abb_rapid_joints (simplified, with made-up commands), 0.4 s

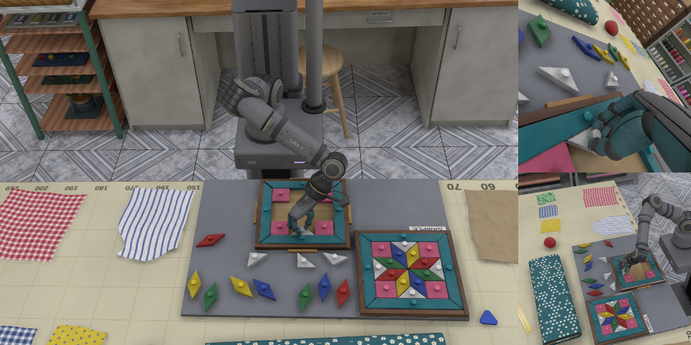R joints -161 -54 -113 101 -83 90 135, 482 121 41, 0 0 -100, 45 -89 0, 10, tips 12 25 104, 20 48 105, 6 47 105. Torso joints 540. Base. Camera 1477 152 1270, -70 -9 -71, -6 100 -7
MoveAbsJ [-160.7,-54.3,-113.4,100.5,-83.4,90.1,134.9], v10, fine, tool0;
g_MoveTo 9.6;
Set_thumb [12.5,25.3,104.4];
Set_index [20.4,48.3,105.1];
Set_middle [5.8,46.8,105.2];
Set_torso [539.9];
Set_base [0.0,0.0,0.0];

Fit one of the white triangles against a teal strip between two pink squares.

MoveAbsJ [-159.9,-52.5,-111.8,100.0,-81.9,91.3,133.3], v30, fine, tool0;
g_MoveTo 19.2;
Set_thumb [12.4,20.8,104.4];
Set_index [20.4,54.0,105.1];
Set_middle [5.8,52.4,105.1];
